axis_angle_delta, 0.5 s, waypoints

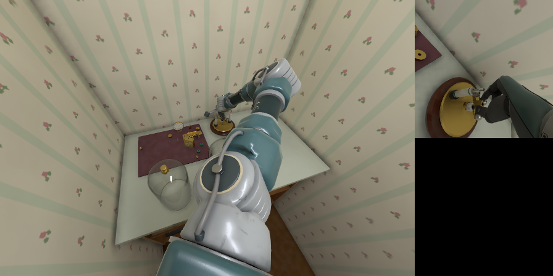R 188 -790 96, -27 -23 -94, 57 -82 3, 2, tips 17 34 125, 16 57 126, 7 45 63, -10 43 56, -22 42 51. Base. Head -73 49. Camera 74 -83 695, 20 -63 -75, -95 -30 0

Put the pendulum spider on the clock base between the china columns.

position: 0.0 0.0 -1.2; rotation: -0.11 0.96 -0.27 0.1; gripper: 0.0; thumb: 0.0 1.4 -0.5; index: 0.2 -1.5 -0.6; middle: 0.0 0.0 0.0; ring: 0.0 0.0 0.0; little: 0.0 0.0 0.0
base: 0.0 0.0 0.0
